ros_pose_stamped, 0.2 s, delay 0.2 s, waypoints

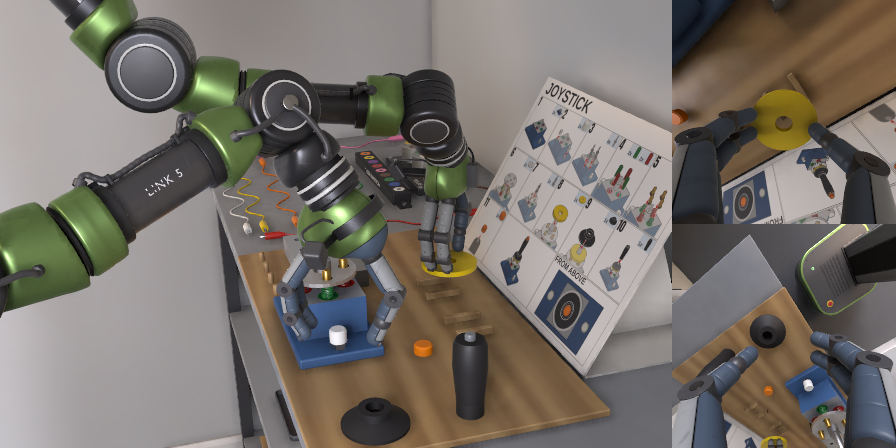R 458 -110 142, -6 3 -100, -87 48 7, 57, tips 0 -38 146, 12 37 146, -12 37 147. L 683 176 74, -1 -1 -100, 66 76 -1, 56, tips 0 36 145, 12 -37 146, -12 -37 146. Base. Camera 279 -943 601, 20 91 -37, 97 -23 -6
right_pose: {position: {x: 0.4584, y: -0.1103, z: 0.1418}, orientation: {x: 0.507, y: -0.861, z: -0.031, w: 0.019}}
right_gripper: {position: 0.0571}
right_thumb: {thumb_x: 0.0000, thumb_y: -0.0375, thumb_z: 0.1456}
right_index: {index_x: 0.0115, index_y: 0.0367, index_z: 0.1464}
right_middle: {middle_x: -0.0115, middle_y: 0.0367, middle_z: 0.1466}
left_pose: {position: {x: 0.6826, y: 0.1757, z: 0.0740}, orientation: {x: -0.350, y: -0.937, z: 0.007, w: 0.001}}
left_gripper: {position: 0.0557}
left_thumb: {thumb_x: 0.0000, thumb_y: 0.0357, thumb_z: 0.1450}
left_index: {index_x: 0.0115, index_y: -0.0373, index_z: 0.1465}
left_middle: {middle_x: -0.0115, middle_y: -0.0368, middle_z: 0.1465}
base: {forward: 0.0000, left: 0.0000, turn_left: 0.000}

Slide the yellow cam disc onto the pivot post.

right_pose: {position: {x: 0.4580, y: -0.1103, z: 0.1419}, orientation: {x: 0.504, y: -0.863, z: -0.031, w: 0.017}}
right_gripper: {position: 0.0578}
right_thumb: {thumb_x: 0.0000, thumb_y: -0.0378, thumb_z: 0.1456}
right_index: {index_x: 0.0115, index_y: 0.0370, index_z: 0.1464}
right_middle: {middle_x: -0.0115, middle_y: 0.0367, middle_z: 0.1465}
left_pose: {position: {x: 0.6375, y: 0.1652, z: 0.1371}, orientation: {x: -0.349, y: -0.937, z: 0.007, w: 0.005}}
left_gripper: {position: 0.0408}
left_thumb: {thumb_x: 0.0000, thumb_y: 0.0270, thumb_z: 0.1435}
left_index: {index_x: 0.0115, index_y: -0.0297, index_z: 0.1456}
left_middle: {middle_x: -0.0115, middle_y: -0.0291, middle_z: 0.1455}
base: {forward: -0.0009, left: -0.0001, turn_left: 0.000}
